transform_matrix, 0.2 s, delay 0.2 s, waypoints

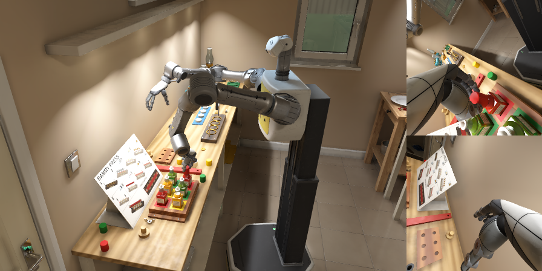R 682 -335 1163, 0 0 -100, 88 48 0, 104, tips 9 -10 133, 25 112 135, 6 113 135, -11 113 131. L 525 83 993, 23 -13 -96, 51 86 0, 23, tips 15 -29 134, 26 -70 135, 7 -69 135, -11 -47 60. Base. Camera 507 1441 1915, -4 -88 -48, -100 5 0
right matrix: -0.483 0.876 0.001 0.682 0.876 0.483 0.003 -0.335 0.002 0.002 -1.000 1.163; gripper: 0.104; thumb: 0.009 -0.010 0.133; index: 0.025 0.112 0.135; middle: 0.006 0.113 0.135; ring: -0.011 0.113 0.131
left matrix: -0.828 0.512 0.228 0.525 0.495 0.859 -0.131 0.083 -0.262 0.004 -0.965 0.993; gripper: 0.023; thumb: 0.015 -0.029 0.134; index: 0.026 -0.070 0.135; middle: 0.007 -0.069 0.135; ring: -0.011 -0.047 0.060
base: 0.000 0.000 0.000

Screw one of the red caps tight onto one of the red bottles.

right matrix: -0.483 0.876 0.000 0.682 0.876 0.483 0.002 -0.334 0.002 0.001 -1.000 1.163
left matrix: -0.541 0.827 0.150 0.525 0.801 0.562 -0.207 0.085 -0.255 0.008 -0.967 0.991; gripper: 0.009; thumb: 0.017 -0.063 0.121; index: 0.023 -0.051 0.128; middle: 0.006 -0.051 0.127
